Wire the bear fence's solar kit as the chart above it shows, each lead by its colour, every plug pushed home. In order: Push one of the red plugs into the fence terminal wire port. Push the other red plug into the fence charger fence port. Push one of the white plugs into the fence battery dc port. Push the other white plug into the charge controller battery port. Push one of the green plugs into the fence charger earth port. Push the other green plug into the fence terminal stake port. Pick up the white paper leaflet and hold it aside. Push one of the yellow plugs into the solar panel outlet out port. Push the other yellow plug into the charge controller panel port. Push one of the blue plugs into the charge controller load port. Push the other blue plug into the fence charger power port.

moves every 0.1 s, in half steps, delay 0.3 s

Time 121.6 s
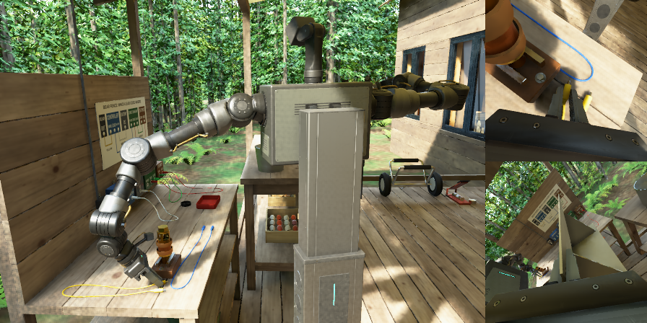C513 R625525684406529516530550581003e716519611 L428658509556580521534500406013e414555529

L500474500
L494454504498496500500
L488440512496492500500
L481442519494484500500
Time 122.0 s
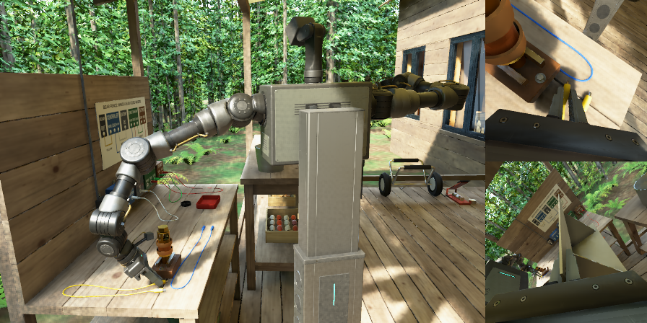C513 R625525684406529516530550581003e716519611 L428658509556580521534500406012e414554529

L481456519492472502500
L479470519490464504500
L477476519488462506500
L473478523486462505500
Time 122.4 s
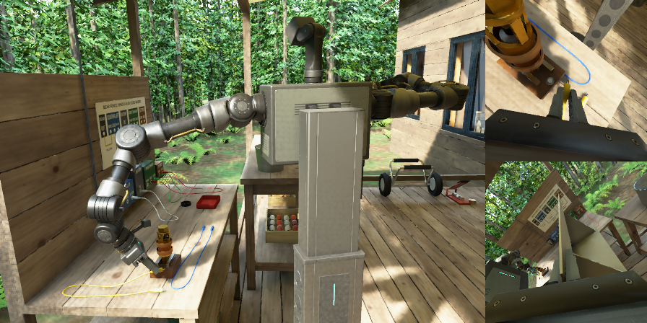C513 R625525684406529516530550581003e716519611 L426648511555581522539498408012e409544533

L473480525486462505500
L473482527488460504500
L475486525488462504500
L477488521488462506500
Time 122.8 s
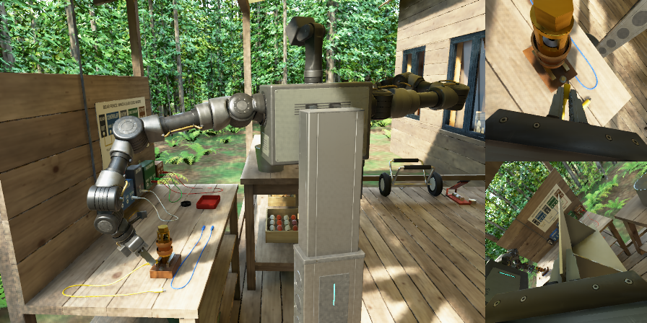C513 R625525683406529516530550581003e716519611 L420642515545585528563492423012e407537535

L477490519486462505500
L477490521486460505500
L479490523486462505500
L479488527488462506500
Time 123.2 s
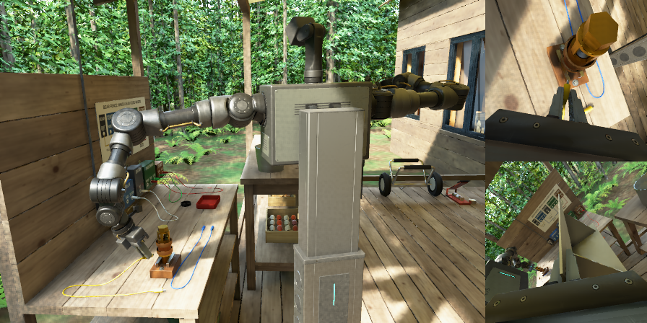C513 R625525684406529516530550581003e716519611 L416640520536588531579488440012e406531537

L479488531488462504500
L472488545490462504500
L465484565492462506500
L463480583494460506500
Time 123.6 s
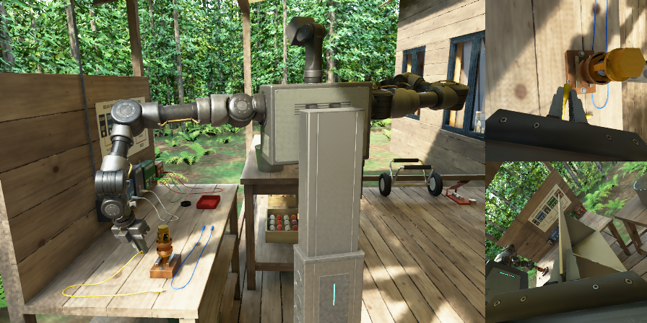C513 R625525684406529516530550581003e716519611 L411637525523593530594487468012e405524541

L462480595494460506500
L464484605496460506500
L466486609496460508500
L468488611496460508500
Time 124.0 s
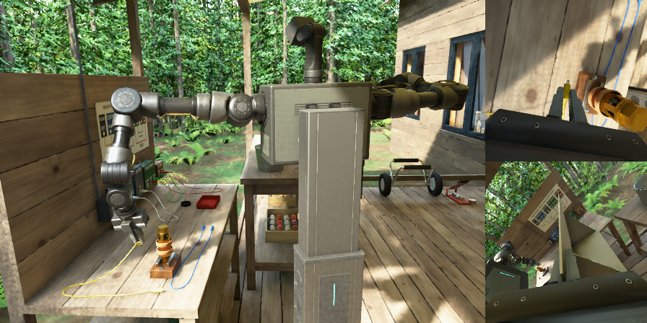C513 R625525684406529516530550581003e716519611 L405635536514595530599489491012e404514545

L468490607494460506500
L468492601494460506500
L468494599496460506500
L468496587498460508500
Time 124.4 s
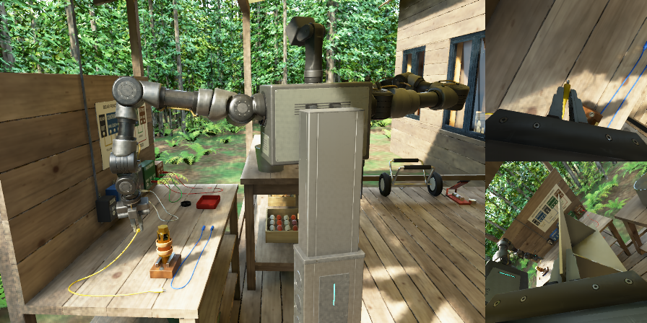C513 R625525684406529516530550581003e716519611 L398632560500596528597494523012e405504549

L471498575502460510500
L474498561506462512500
L476498553508462512500
L478500551508462512500
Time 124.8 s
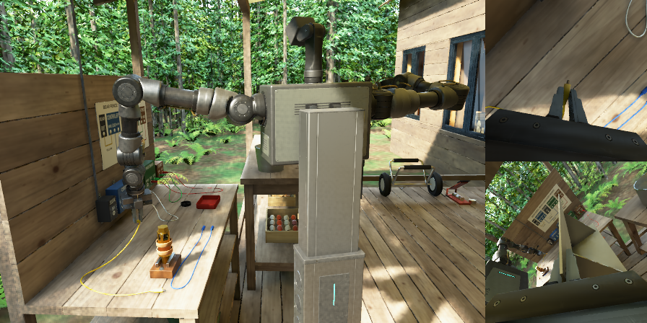C513 R625525684406529516530550581003e716519611 L392631577490597524589498545012e406501551

L478500549508462512500
L476500549507462514500
L474502549509462514500
L472504553509462514500
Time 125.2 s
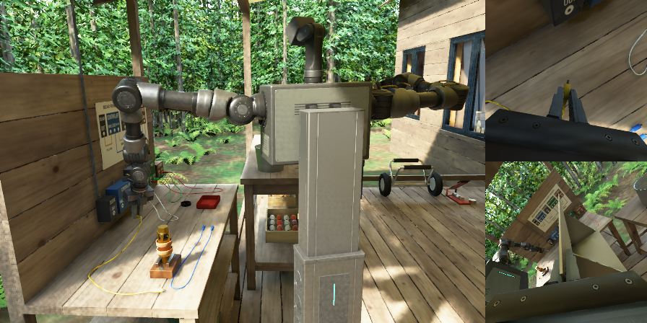C513 R625525684406529516530550581003e716519611 L386631589474594523572503570012e405505550

L468504559507462514500
L466504559507462514500
L466506553507462514500
L466508539507464514500
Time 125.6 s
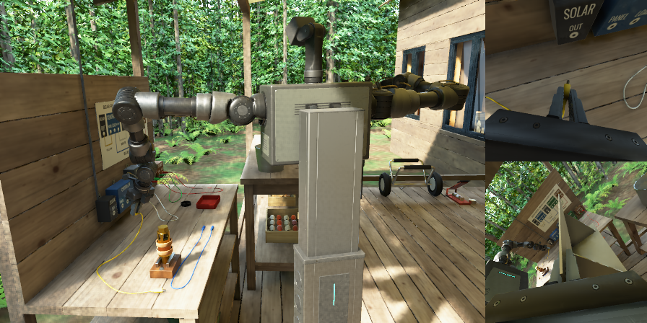C513 R625525684406529516530550581003e716519611 L381631599460589520551504586012e404514550

L469508529508464512500
L471508517508468512500
L478506507506474510500
L482506501504480508500
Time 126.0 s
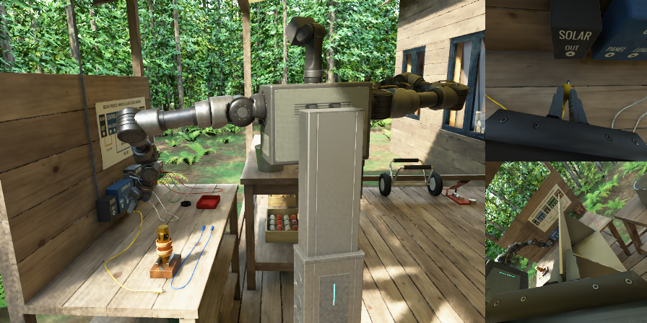C513 R625525684406529516530550581003e716519611 L374632609448584512527503596012e404532550

L486504499504486506500
L490504500502492504500
hold
hold
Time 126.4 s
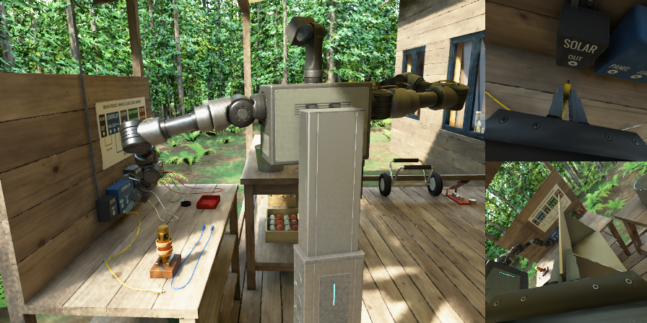C513 R625525684406529516530550581003e716519611 L370633611442581506511501599012e405542553

hold
L488502506
L474504509
L468504511
L468502507
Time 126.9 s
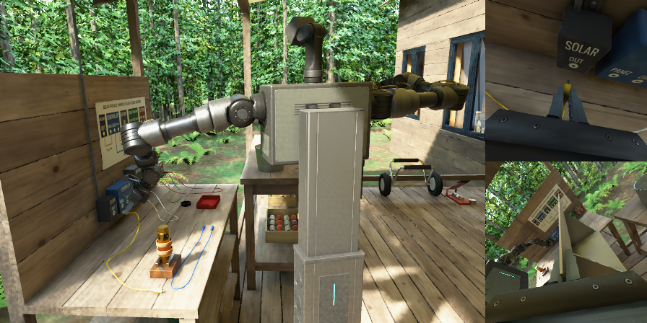C513 R625525684406529516530550581003e716519611 L369634611440580505508500600012e406544554

L474500503
L480498501
L482498501
L482500501
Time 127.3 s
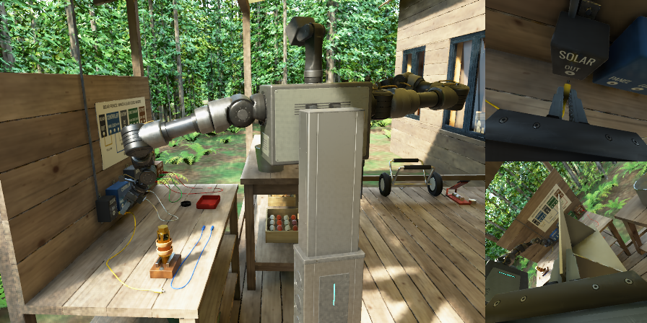C513 R625525684406529516530550581003e716519611 L364635613440580505508500600012e406545555

L476500501
L472500501
L468500503
L468500503
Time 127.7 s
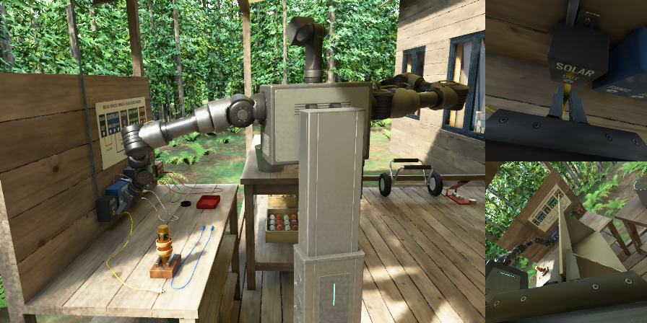C513 R625525684406529516530550581003e716519611 L359635613440580505508500600012e406545555

L466500503
L470500503
L480500501
L492500502
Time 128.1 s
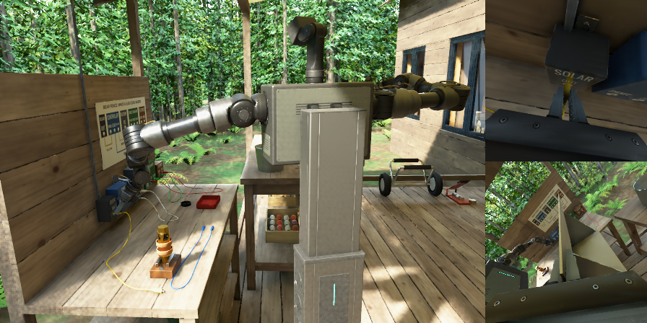C513 R626525683406529516529550581003e716519611 L358635613442581505509501600012e406546556

L500500500
L504500500
hold
hold
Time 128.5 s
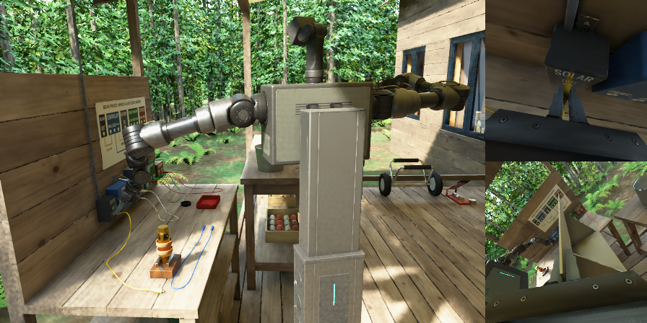C513 R625525684406529516530550581003e716519611 L358635613441581505508500600012e406546555

hold
hold
L504498498500500498514
hold
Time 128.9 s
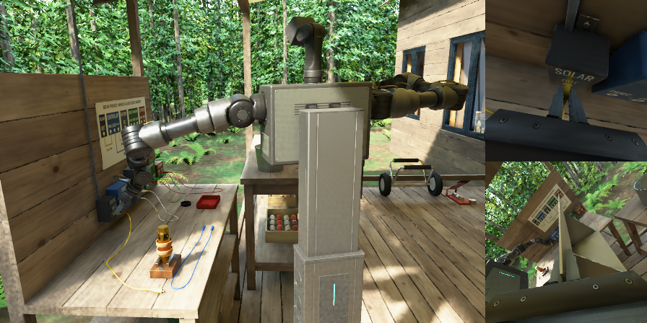C513 R625525684406529516530550581003e716519611 L358635613440580505508500600012e406546555

hold
hold
L502498500
L512488498
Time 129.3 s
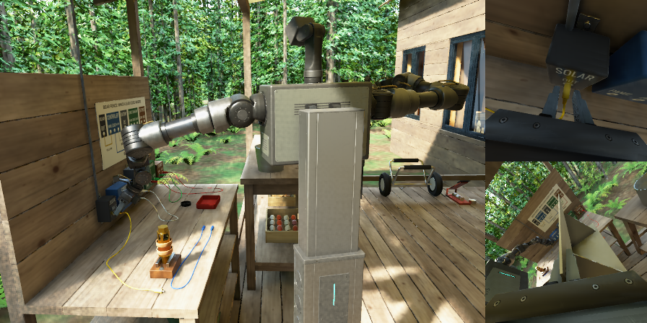C513 R625525684406529516530550581003e716519611 L358635613440580505508500600026e406545555

L526476495
L541464484500506500500
L547460474500512500518
L541468468500524500500
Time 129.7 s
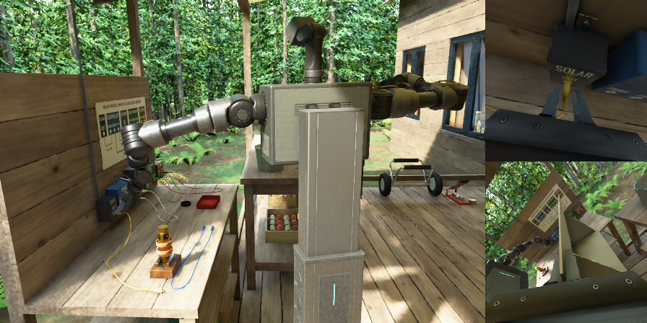C513 R625525684406529516530550581003e716519611 L360633613440580505508500600026e406545555

L531480467500534500500
L525490465502540500500
L524494463502540500500
L522498459500542498500
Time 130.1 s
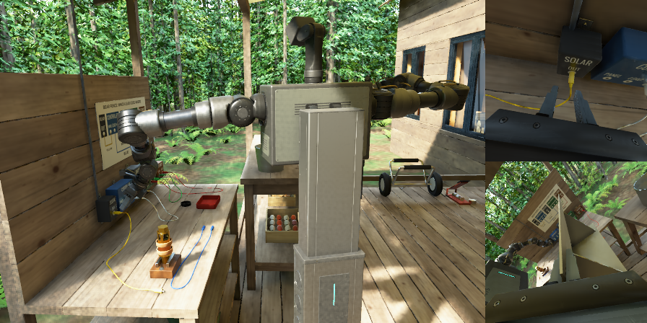C513 R625525684406529516530550581003e716519611 L368627608441580512519500598038e404533551

L522498457500542498500
L520498457502542500500
L520498457502542500500
L520498457502542500500
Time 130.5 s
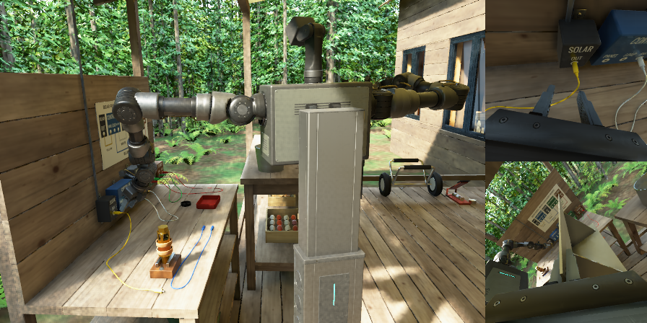C513 R625525684406529516530550581003e716519611 L372626602446580526542499591044e404514550

L520498459502542500500
L520498461502540500500
L520498459502542500500
L522500459502542500500
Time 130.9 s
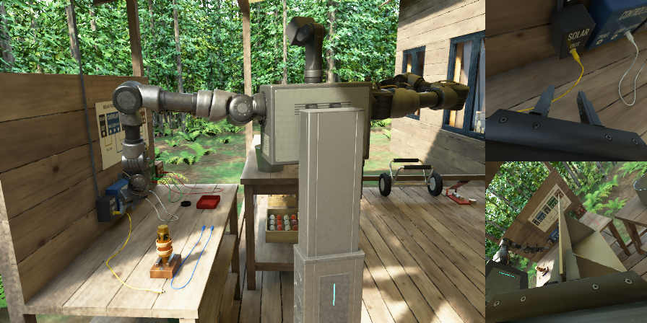C513 R625525684406529516530550581003e716519611 L377626592457580542568499573044e405507551

L522500457502542500500
L520502457502540500500
L520500457502540500500
L522502455502540500500
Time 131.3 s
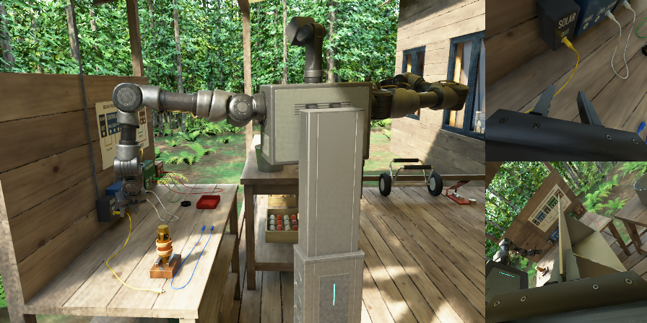C513 R625525684406529516530550581003e716519611 L381625584470579553586499551044e405508551

L522502453500540500500
L522502447500542500500
L524502441500542500500
L527504433498540500500
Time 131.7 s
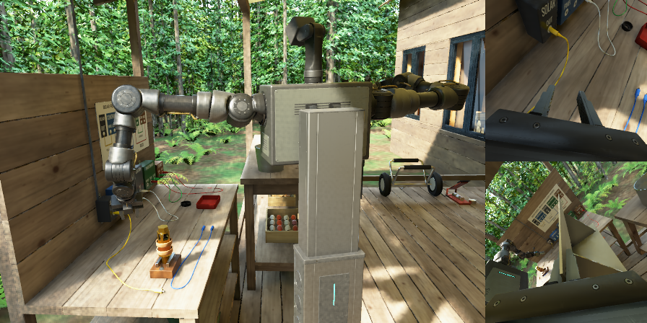C513 R625525684406529516530550581003e716519611 L386625575486579560597498525044e404511549

L525506427498540502500
L527506423498540502500
L527506421498540502500
L527506423496540502500
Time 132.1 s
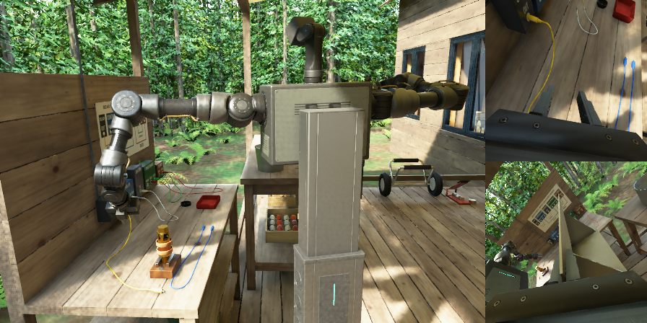C513 R625525684406529516530550581003e716519611 L390626563503580561600499497044e404516546

L527508419496540502500
L528510411496540502500
L528510405498540502500
L528512409498538500500
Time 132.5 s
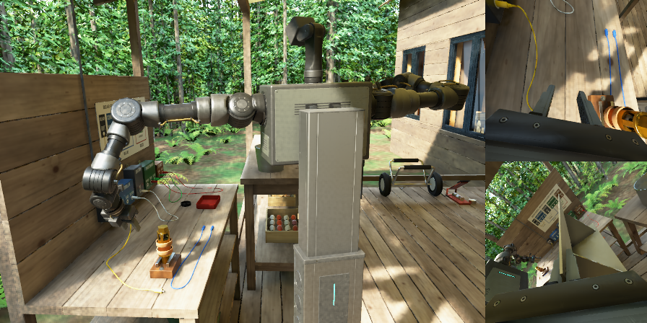C513 R625525684406529516530550581003e716519611 L395627550516581557596500473044e405523542

L525512419498534500500
L525512423498536502500
L525510421498538502500
L527512423496540502500
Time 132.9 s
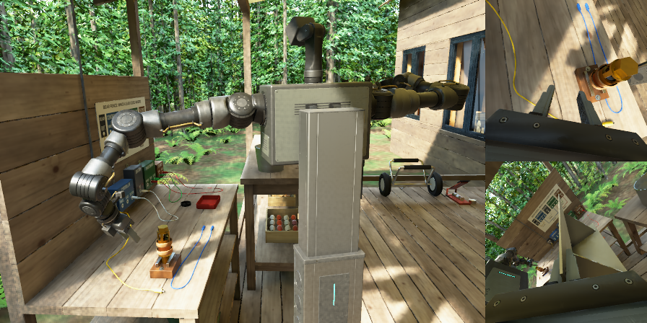C513 R625525684406529516530550581003e716519611 L401629530531582548584500446044e407532535

L527514423496540502500
L531522423498538502500
L539532416500532502500e524526455
L545540418500526500500e528524451
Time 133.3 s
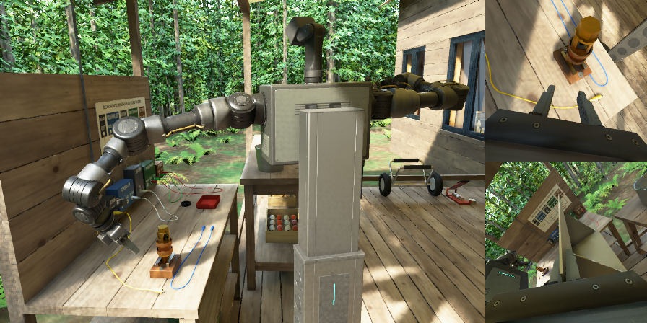C513 R625525684406529516530550581003e716519611 L407632515541583537567500426044e410537527

L543540434500522500500
L534536459500518500500
L525530485500512500500
L512518498
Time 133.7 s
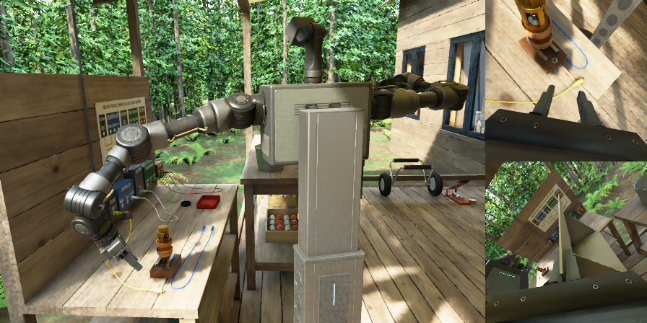C513 R625525684406529516530550581003e716519611 L414638499548584527550500413044e414542519

L504508502498502500500
hold
L500500498
hold
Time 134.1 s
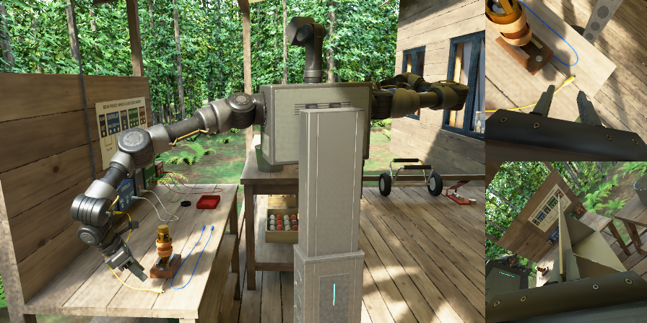C513 R625525684406529516530550581003e716519611 L419643496550583524543500410044e416546517

hold
hold
L504508502502508498500
L508516504502514498500
L514528505502522496500
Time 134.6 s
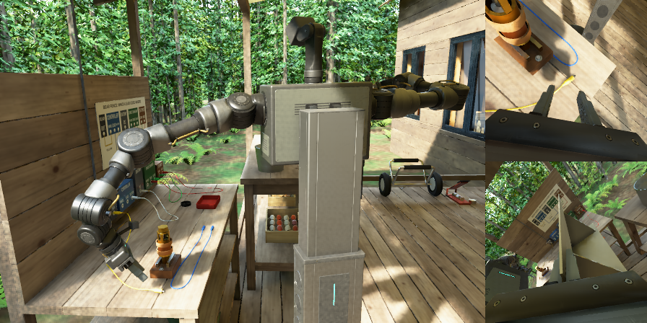C513 R625525684406529516530550581003e716519611 L419643496550584523543500410044e416545518

L518534505502526494500
L526542507502522494500
L530548509500512496500
L530546509
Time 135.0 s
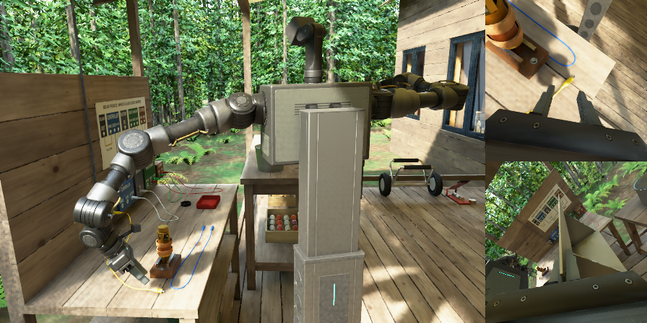C513 R625525684406529516530550581003e716519611 L420646496553583520535500406044e415547520

L526538507
L518526503
L512518502
hold
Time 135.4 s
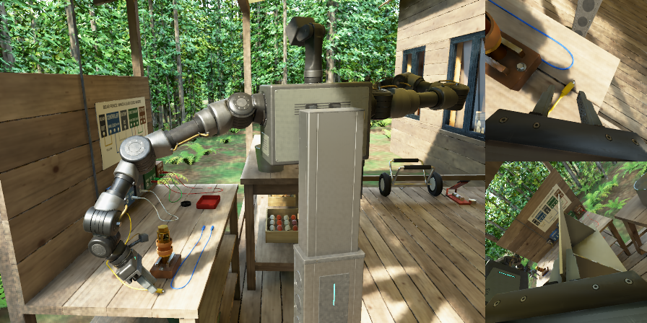C513 R625525684406529516530550581003e716519611 L426656498557581515526500403044e415552523

hold
hold
L500502500500500500460
L500502500500500500460
L500502500500500500460
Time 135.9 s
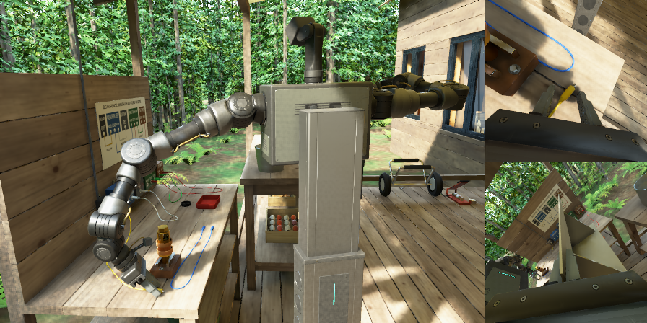C513 R625525684406529516530550581003e716519611 L428658499557581515526500403043e416554523

hold
hold
hold
L500492500
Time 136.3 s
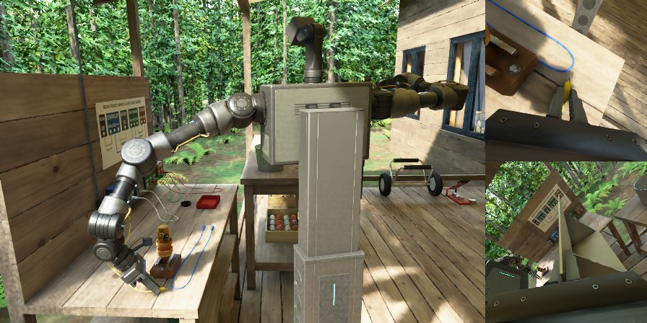C513 R625525684406529516530550581003e716519611 L428658499557581515526500403012e416554523

L500474500
L494452508500498500500
L485436521498492502500
L470436541496482504500
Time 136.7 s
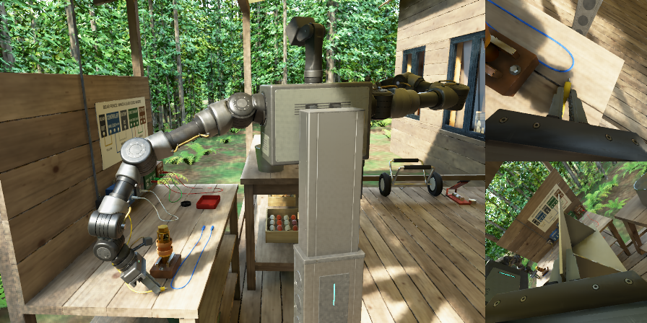C513 R625525684406529516530550581003e716519611 L428658499557581515526500403012e416554524

L456446560494472506500
L449460572494464506500
L449474572492460508500
L455480568492460508500
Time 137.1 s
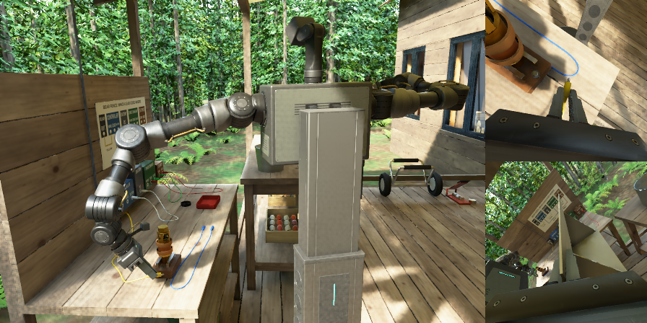C513 R625525684406529516530550581003e716519611 L424646504554582518533499406012e410544529

L457482570494460508500
L463482571494460506500
L465484571494460504500
L469484575494460502500
